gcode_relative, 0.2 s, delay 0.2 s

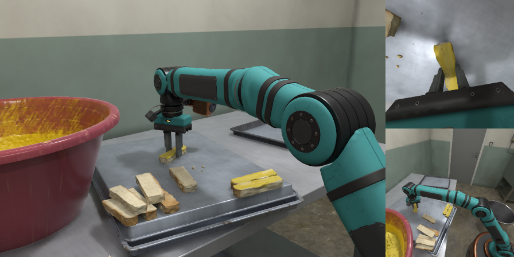R 783 581 74, 0 0 -100, 39 92 0, 26. Camera -231 387 442, 95 12 -27, 12 -99 -3

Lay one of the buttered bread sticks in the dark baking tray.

G91 G1 X0.2 Y0.0 Z22.3 A0.0 B0.0 C0.0 S25.4
